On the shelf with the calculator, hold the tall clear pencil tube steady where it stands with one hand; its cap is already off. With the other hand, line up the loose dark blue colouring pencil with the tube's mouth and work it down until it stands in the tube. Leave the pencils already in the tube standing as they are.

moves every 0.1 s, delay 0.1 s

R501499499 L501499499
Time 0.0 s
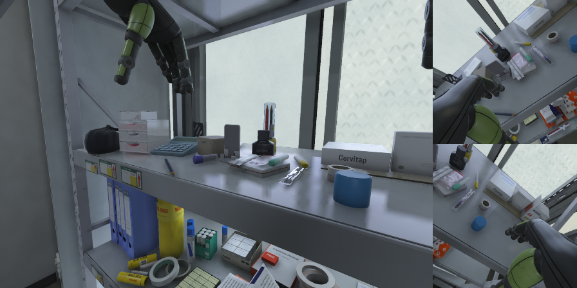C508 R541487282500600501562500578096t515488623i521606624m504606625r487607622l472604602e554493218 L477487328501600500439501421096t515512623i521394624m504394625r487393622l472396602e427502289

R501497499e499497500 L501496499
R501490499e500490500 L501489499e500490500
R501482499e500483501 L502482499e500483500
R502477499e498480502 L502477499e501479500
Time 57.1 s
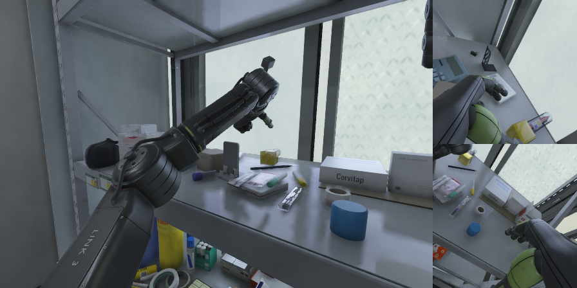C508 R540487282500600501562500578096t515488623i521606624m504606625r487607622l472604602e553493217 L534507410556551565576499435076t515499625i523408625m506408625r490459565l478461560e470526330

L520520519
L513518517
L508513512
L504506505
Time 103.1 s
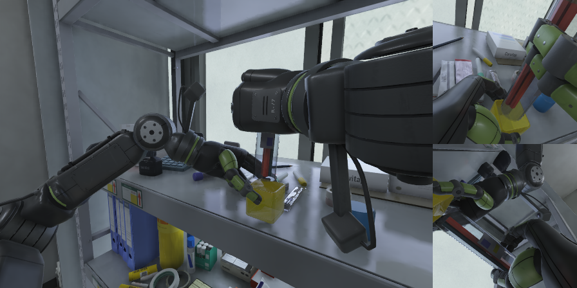C508 R522498331540492591408498540032t516523624i523569625m506570625r490543556l478542551e576500221 L521533332563558449438498421049t514488624i523424626m507424625r490457556l478458551e414550326

Rt500511498i500494499 L501502499
L501503498
L500502498t502481498
L499502499
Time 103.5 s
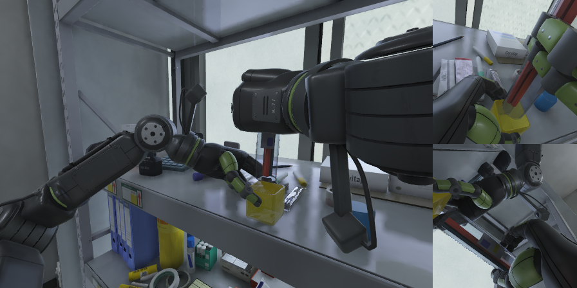C508 R523498331540492591408498540032t516523624i524569625m506570625r490543556l478542551e576500221 L521534332563558449438498421049t515488624i523424626m507424625r490457556l478458551e414551326

L500498498
hold
hold
hold
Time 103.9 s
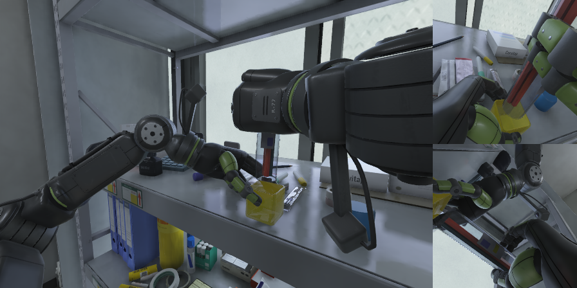C508 R523498331540492591408498540032t516523624i524569625m506570625r490543556l478542551e576500221 L521534333563558449438497421049t516488624i524424626m507424625r490457556l478458551e414551326

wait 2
R500500497
R500502497501500499500t499511498
R500503496
R500504496501500499500
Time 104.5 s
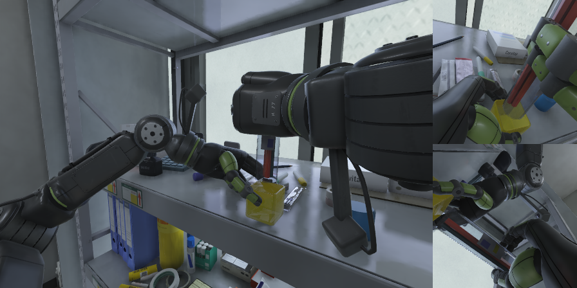C508 R522499331540491591408499540032t515523624i524569625m506570625r490543556l478542551e577500221 L521534332563558449438497421049t516488624i524424626m507424625r490457556l478458551e414551326

R500504496 L500499498
R500504497500500499500
R500505498 Lt499480498
R500505498
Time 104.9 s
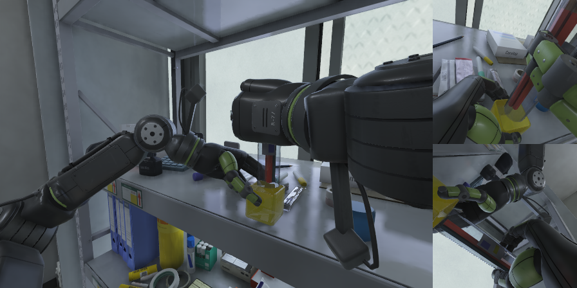C508 R522501330540490591408500540032t515523624i524569625m506570625r490543556l478542551e578501222 L521534332563558449438497421049t516488624i524424626m507424625r490457556l478458551e414551326

R500505498
R500504498
R500504498
R500505498
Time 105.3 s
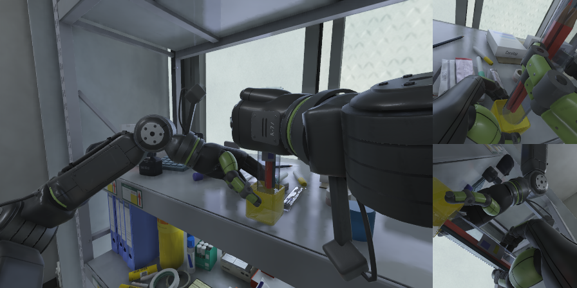C508 R522504330540490591408500540032t515523624i524569625m506570625r490543556l478542551e579502223 L521534332563558449438497421049t515488625i524424626m507424625r490457556l478458551e414551326

R500505498
R500504498
R501504497
R500504497 Lt501481498
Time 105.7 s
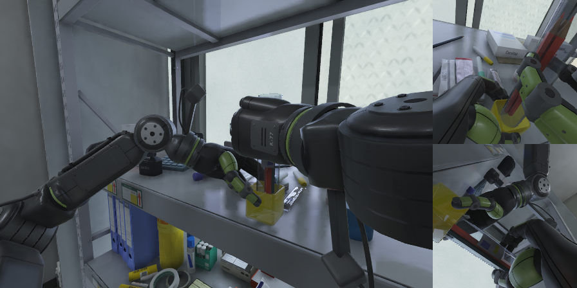C508 R522507330540490591408500540032t515523624i524569625m506570625r490543556l478542551e579503224 L521534332563558449438497421049t515488625i524424626m507424625r490457556l478458551e414551326

R500504498t502511498
R500505498
R500505498
R501504498
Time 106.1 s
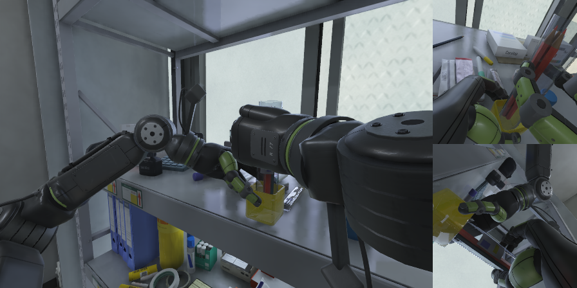C508 R522509330540490591408500540032t516523624i524569625m506570625r490543556l478542551e580504225 L521534332563558449438497421049t515488625i524424626m507424625r490457556l478458551e414551326

R500504498
R500504498
R500505498
R500504498
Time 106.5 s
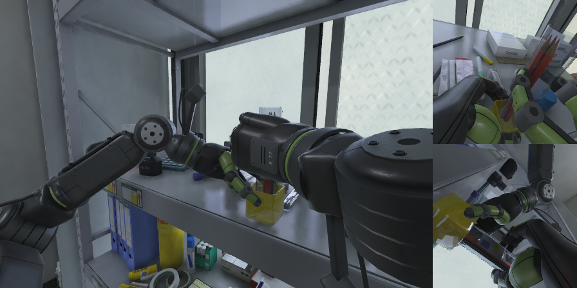C508 R522511330540490591408500540032t516523624i524569625m506570625r490543556l478542551e581505226 L521534332563558449438497421049t515488625i524424626m507424625r490457556l478458551e414551326

R500504498
R500504498
R501505498
R501505498
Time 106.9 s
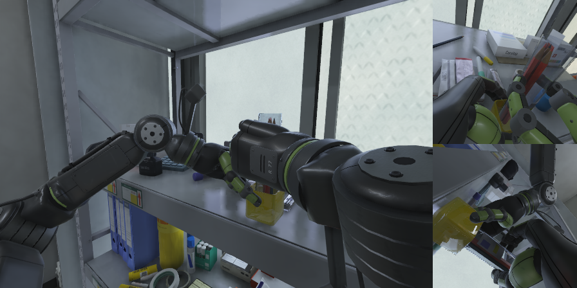C508 R522514330540490591408500540032t516523624i524569625m506570625r490543556l478542551e582506227 L521534332563558449438497421049t515488625i524424626m507424625r490457556l478458551e414551326

R501504498
R500499498 Lt501480497m499510498
R500498498
hold
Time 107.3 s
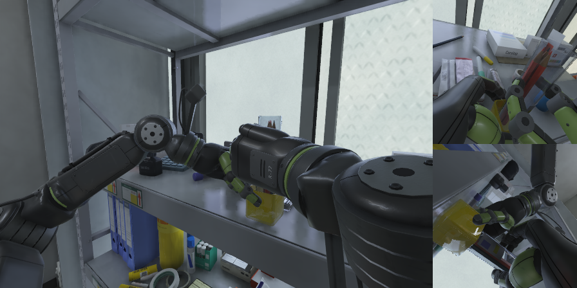C508 R522515330540490591408500540032t515523624i524569625m506570625r490543556l478542551e583506228 L521534332563558449438497421049t515488625i523424626m506424625r490457556l478458551e414551326

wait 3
Lt501484498i499507499m500509498
L499499499t500493499i500503499m500504499
Lt500501500i500499500m500499500
L499499499t500502500i500497500m500497500
L499499499t500504500i500495500m500495500
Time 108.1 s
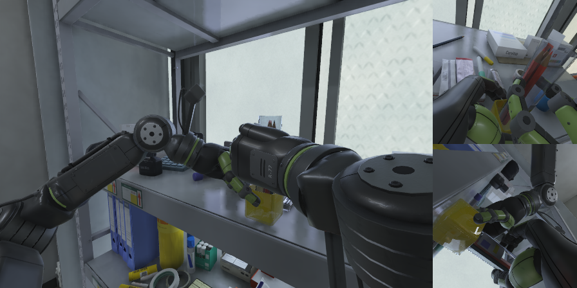C508 R522515330540490591408500540032t516523624i524569625m506570625r490543556l478542551e582506228 L520534333563558449438498421052t515490624i523423625m506423625r490457556l478458551e414551326

L498499500t500509500i500488500m500489500r500501504l501502502
L493497504t500506500i500490500m500491500l500501503
L489496507t500502500i500495500r500503504l501502505
L487496508t500498500r500501505l500501504
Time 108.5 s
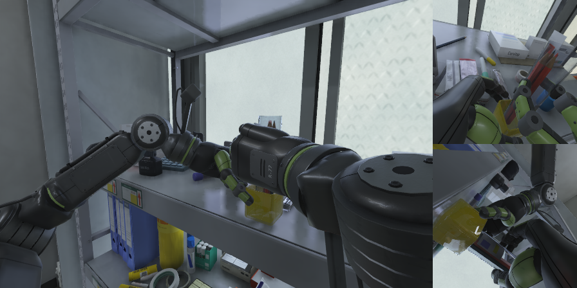C508 R522515330540490591408500540032t516523624i524569625m506570625r490543556l478542551e582506228 L518534335563558449438498421070t515497625i523412626m506412625r490458559l478459553e413552326

L485494510r500501505
L483491511r500500504l500500502
L482488512
L477483515l501500502
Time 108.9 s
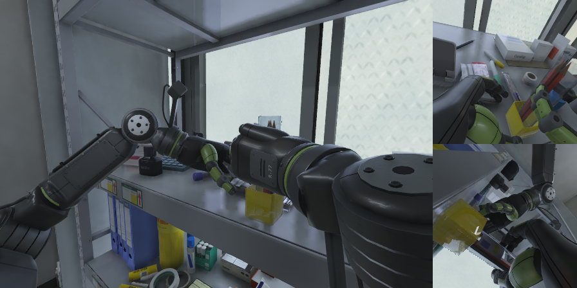C508 R522515330540490591408500540032t516523624i524569625m506570625r490543556l478542551e582506228 L511531340563558449438497421068t515495625i523412626m506412625r490460565l478460557e412553325

L473479518r500500501
Rt500511498 L472478518
L475480516
L481484511
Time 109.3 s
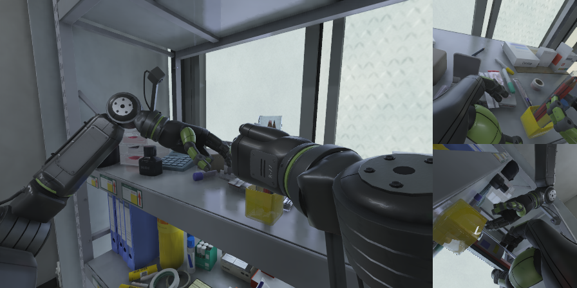C508 R522515330540490591408500540032t515523624i524569625m506570625r490543556l478542551e583506228 L499523348563558449438497421068t515495625i523412626m506412625r490460566l479460559e412552325

L488489506
L495494502
hold
hold
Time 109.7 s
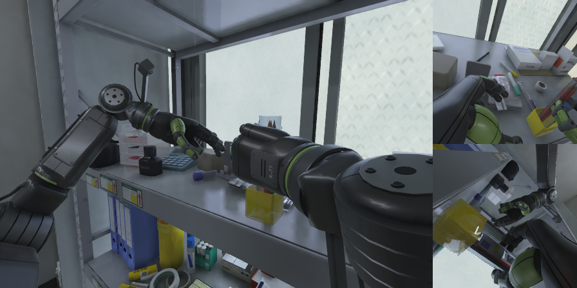C508 R522515330540490591408500540032t515523624i524569625m506570625r490543556l478542551e583506228 L494519352563558449438497421068t515495625i523412626m506412625r490460566l479460559e413550325

L500499498
Lt500502500i499497500m500505499e498498498
Lt500507500i497491500m499522491
Lt500513499i494486499m499540469
Lt500514499i493487498m500534459
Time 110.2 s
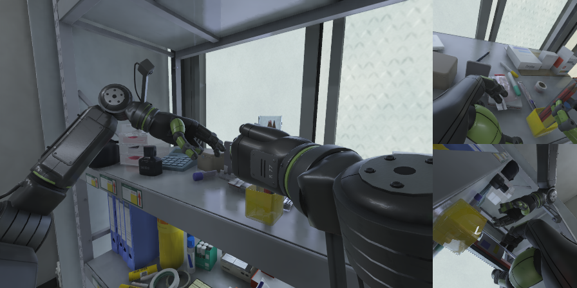C508 R522515330540490591408500540032t515523624i524569625m506570625r490543556l478542551e583506228 L494519352563558449438497421068t515497625i522408626m506421623r490460566l479460559e413550325

Lt500510498m501519463
Lt500505499
Lm500501492
Lm500500497
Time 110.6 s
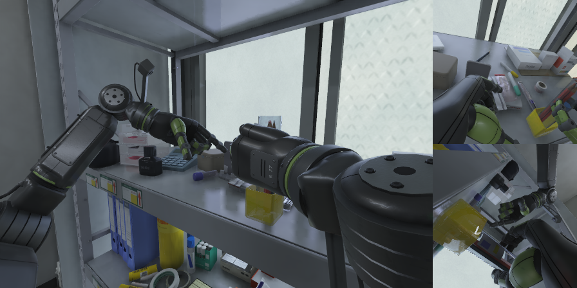C508 R522515330540490591408500540032t515523624i524569625m506570625r490543556l478542551e583506228 L494519352563558449438497421071t515512623i515395624m506456577r490460566l479460559e413550325

hold
hold
hold
L503496504501498502500t500495502i500510502
L506493511503495504500t500488501i500516500
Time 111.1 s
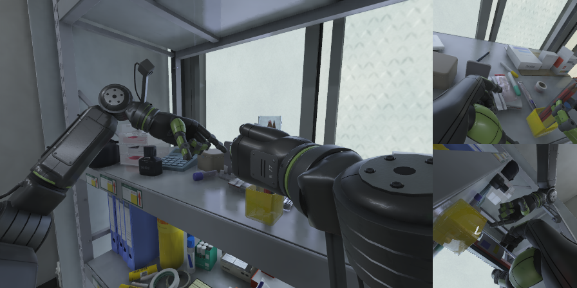C508 R522515330540490591408500540032t515523624i524569625m506570625r490543556l478542551e583506228 L494519352563559449439497421071t515512623i515395624m506456574r490460566l479460559e413550325

L510490519504493505500t500488501i500515497
L513488524505491507500t500489498i500512489
L515486528505490508500t500490493i501512483
L516485530506489508500t500488486i501510487
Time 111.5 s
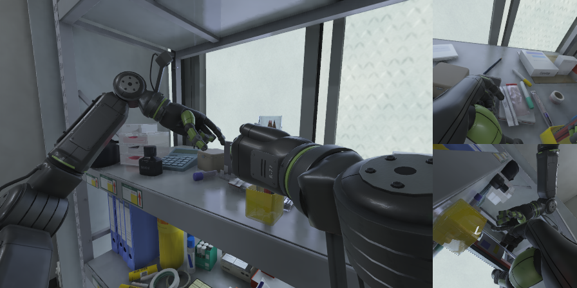C508 R522515330540490591408500540032t515523624i524569625m506570625r490543556l478542551e583506228 L499515362562567460448497414045t515497623i515417617m506456574r490460566l479460559e419543327

L516487529506488509500t501489485i501510494e527472500
L517488528506488509500t501489489i501510499
L517489527507488509500t501489495i500505500
L519493527506487508500t501491498i501504500
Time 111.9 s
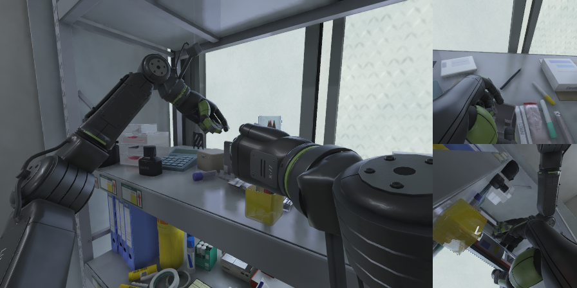C508 R522515330540490591408500540032t515523624i524569625m506570625r490543556l478542551e582506228 L506511377558578476464498407023t516481607i517431608m506456574r490460566l479460559e432531328

L521497526506487508500t500498500
L522500525506487508500t500501500i500502500
L522504523506487508500t500498500
L522507520506487507500t501496500
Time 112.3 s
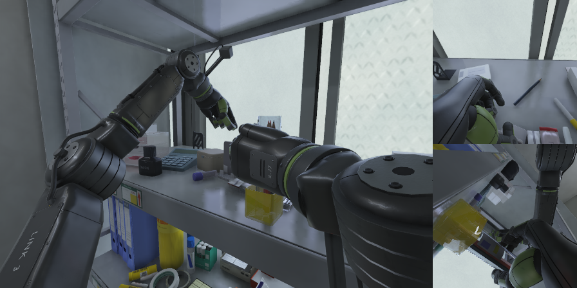C508 R522515330540490591408500540032t515523624i524569625m506570625r490543556l478542551e582506228 L514510389550586494483503402017t517477607i517433608m506456574r490460566l479460559e447523327

L521510518506487507500t500498499i500503499
L520512517506487507500t500498500i500501500e524495498
L519514516507487507500t500498499i500503499m500500499r500500499
L519515515507487507500t500499500i500499500m500500501r499500500
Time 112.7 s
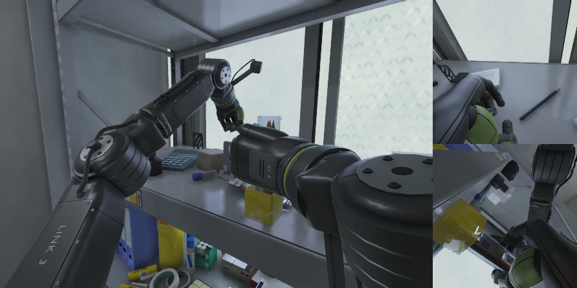C508 R522515330540490591408500540032t515523624i524569625m506570625r490543556l478542551e582506228 L523516399540591511502511401013t517473606i517434608m506456574r490460566l479460559e458521327

L519518513507488507500m500500501r500500501
L518518512507488507500r500500501
L515517510507489506500
L513515508506490505500
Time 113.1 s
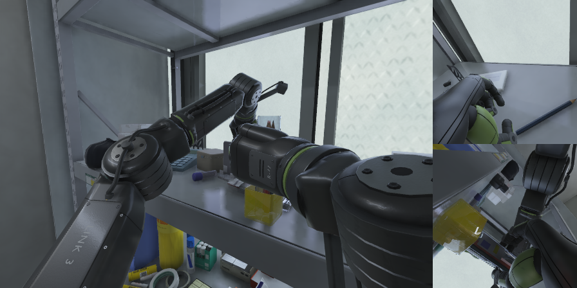C508 R522515330540490591408500540032t515523624i524569625m506570625r490543556l478542551e582506228 L530524407527593527518522404012t517472606i517433608m506457575r490460567l479460559e468521327

Rt502511498m500495498 L509511505504493503500
L506506502503496502500
L503503500502497501500
L501500499501499501500
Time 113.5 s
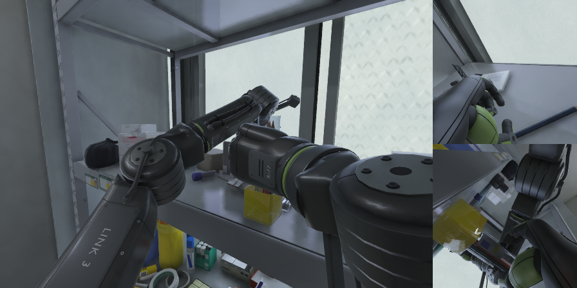C508 R522515330540490591408500540032t516523624i524569625m506570625r490543556l478542551e581506228 L533528410519592534526529408013t517472606i517433608m506457575r490460567l479460559e474523327

hold
hold
hold
Le502496496
Le503492493
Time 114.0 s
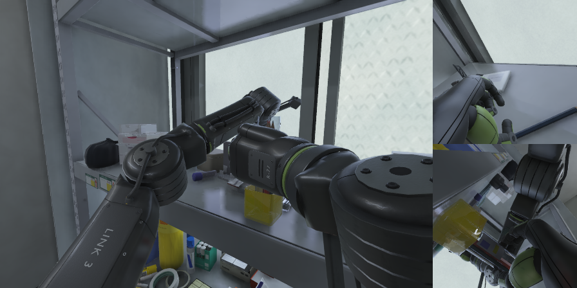C508 R522515330540490591408500540032t516523624i524569625m506570625r490543556l478542551e582506228 L533529410519592535526529408013t517472606i517433608m506457575r490460567l479460559e475523327

L500498497e504492492
Le504492492
L500499498e505493493
Le505493493
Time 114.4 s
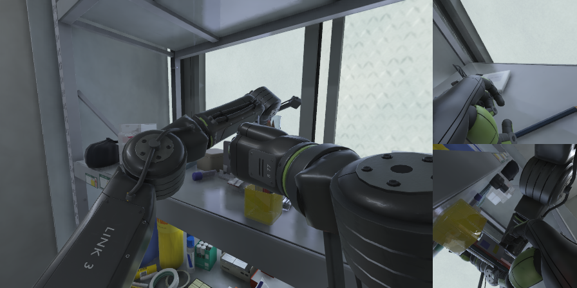C508 R522515330540490591408500540032t516523624i524569625m506570625r490543556l478542551e582506228 L533528410519592535526529408013t517472606i517433608m506457575r490460567l479460559e476519323

hold
hold
hold
L500504498498500501500
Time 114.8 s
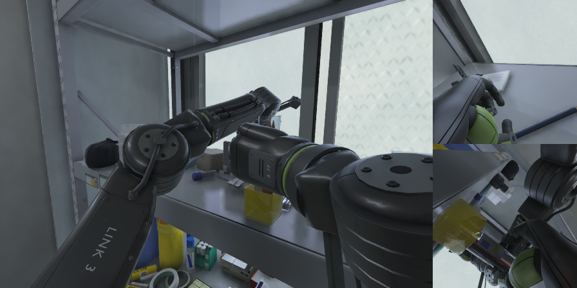C508 R522515330540490591408500540032t516523624i524569625m506570624r490543556l478542551e582506228 L534528410519592535526529408013t517472606i517433608m506457575r490460567l479460559e477517321

L500510498495500502500
L501514498493500503500
L501516499493500504500e513515508
L501516499494500503500e512515510
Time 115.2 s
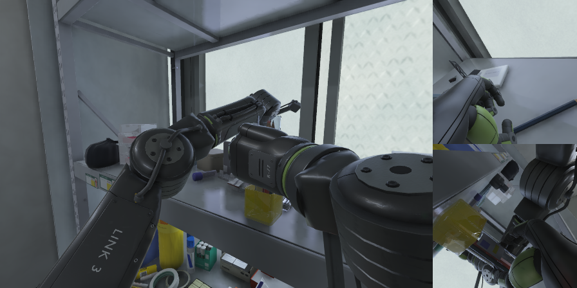C508 R522515330540490591408500540032t516523624i524569625m506570624r490543556l478542551e582506228 L534533410516594529526524406013t517472606i517433608m506457575r490460567l479460559e479520323

L500515499494499503500e510515506
L499512498495500503500e510512505
L500510498497500502500e508509504
L500505498498500501500
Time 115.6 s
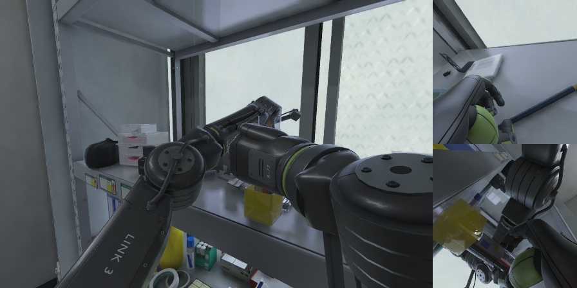C508 R522515330540490591408500540032t516523624i524569625m506570624r490543556l478542551e581506228 L534540410512597520525516405013t517472606i517433608m506457575r490460567l479460559e483525326

hold
hold
hold
hold
L499500497
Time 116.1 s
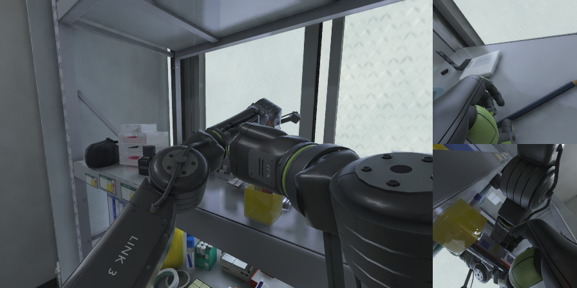C508 R522515330540490591408500540032t516523624i524569625m506570624r490543556l478542551e581506228 L534541410511598518525515404013t517472606i517433608m506457575r490460567l479460559e484526326

L499502496500499500500
Rt500511498m500496499 L498503495
L499504495500499501500
L499504496
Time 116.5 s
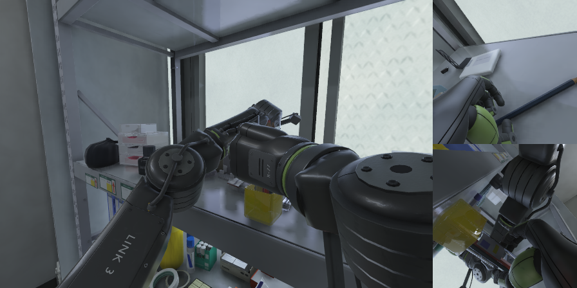C508 R522515330540490591408500540032t516523624i524569625m506570625r490543556l478542551e581506228 L533543409511598518526515404013t517472606i517433608m506457575r490460567l479460559e482526326

L500504497
L500503498
L500499498
Lt500501501
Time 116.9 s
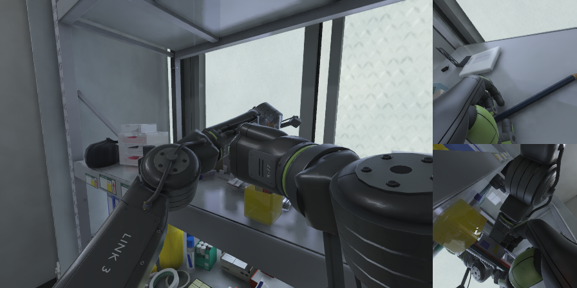C508 R522515330540490591408500540032t515523624i524569625m506570625r490543556l478542551e581506228 L533544409510598518526515405012t517472606i517433608m506457575r490460567l479460559e481526327

hold
hold
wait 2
Lt500496500i500505500
Lt500495500
